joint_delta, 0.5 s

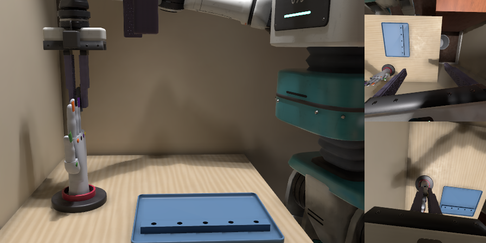R joints 103 23 -105 63 106 -87 -42, 585 -178 227, 0 0 -100, -98 18 0, 15. L joints 111 40 -85 83 -76 110 -133, 490 236 377, 0 0 -100, 0 100 0, 128. Torso joints 391. Base. Camera 538 687 351, -22 -96 -20, -98 22 1

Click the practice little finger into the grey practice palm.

R478499501503489521500485 B500500500
